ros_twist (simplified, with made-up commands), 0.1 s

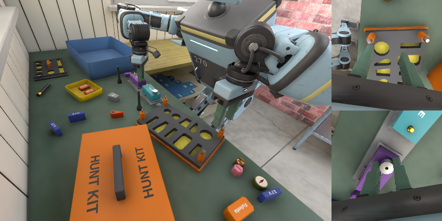R 416 -147 59, 0 -1 -100, 70 72 0, 22. L 384 323 136, 0 0 -100, 100 0 0, 45. Base. Camera 726 498 419, -47 -63 -62, -83 55 7

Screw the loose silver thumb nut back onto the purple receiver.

right_twist: {linear: {x: -0.004, y: 0.001, z: 0.000}, angular: {x: 0.00, y: 0.03, z: -1.94}}
right_gripper: {position: 0.016}
left_twist: {linear: {x: 0.000, y: 0.000, z: 0.000}, angular: {x: 0.00, y: 0.00, z: 0.00}}
left_gripper: {position: 0.045}
cmd_vel: {linear: {x: 0.000, y: 0.000}, angular: {z: 0.00}}
